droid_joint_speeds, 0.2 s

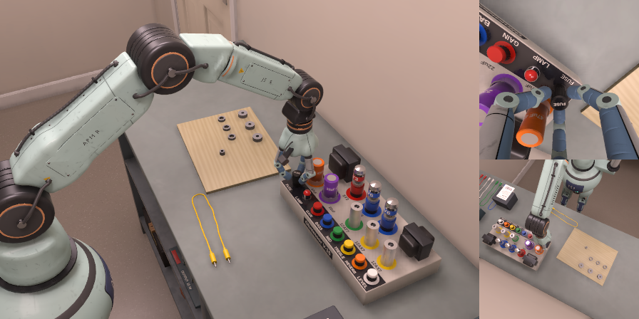R joints 0 46 74 0 55 -94, 605 -4 90, -1 -1 -100, -7 100 -1, 27, tips 0 -21 146, 18 10 147, -19 11 147. Torso joints 308. Base. Camera 84 -777 951, 32 68 -66, 89 -46 -4

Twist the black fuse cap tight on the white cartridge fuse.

[-0.02, -0.01, 0.02, -0.07, -0.05, -1.81, 0.80, 0.000, 0.000, 0.000, 0.000, 0.000, 0.000, 0.000, 0.000, 0.000, 0.000, 0.000, 0.000, 0.00]
